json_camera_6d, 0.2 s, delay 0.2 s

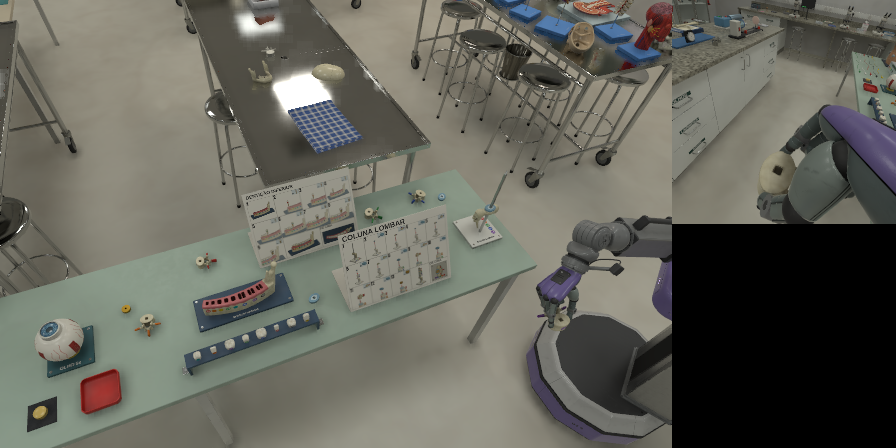R 573 247 1108, 16 91 38, -92 28 -28, 24, tips 16 14 122, 16 73 123, 7 33 70, -8 28 64, -17 31 56. Base. Camera 1390, 3 -65 -76
{"arm": {"position": [0.573, 0.247, 1.108], "rotation": [0.358, 0.309, -0.881, -0.920, 0.280, -0.275], "gripper": 0.024, "thumb": [0.016, 0.014, 0.122], "index": [0.016, 0.073, 0.123], "middle": [0.007, 0.033, 0.070], "ring": [-0.008, 0.028, 0.064], "little": [-0.017, 0.031, 0.056]}, "base": [0.000, 0.000, 0.000]}

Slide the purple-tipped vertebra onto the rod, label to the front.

{"arm": {"position": [0.574, 0.244, 1.109], "rotation": [0.358, 0.307, -0.882, -0.920, 0.280, -0.276], "gripper": 0.009, "thumb": [0.017, 0.038, 0.117], "index": [0.018, 0.050, 0.118], "middle": [0.007, 0.032, 0.070], "ring": [-0.008, 0.028, 0.063], "little": [-0.016, 0.031, 0.057]}, "base": [0.028, -0.034, 0.000]}
